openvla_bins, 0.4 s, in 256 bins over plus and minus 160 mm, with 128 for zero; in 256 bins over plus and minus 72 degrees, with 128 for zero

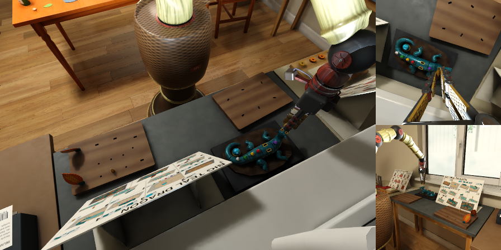R 326 -2 621, 0 51 86, 66 -65 38, 10. Camera 694, -2 -51 -86

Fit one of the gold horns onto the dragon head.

129 130 132 128 128 128 1
